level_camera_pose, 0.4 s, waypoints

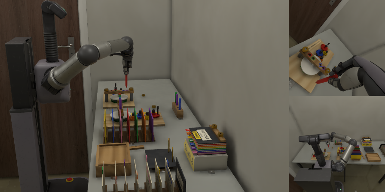R -105 451 1854, 0 100 0, 1 0 100, 2, tips 12 30 104, 20 43 105, 5 46 106, -8 36 47. Base. Camera 655, 0 30 95, 100 1 0
R474613713500600500501500600002t500500500i500500500m500500500r500500500 B500500500

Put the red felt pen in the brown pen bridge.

R452618731500600500464500593000t501510497i499496498m500494498r500500501
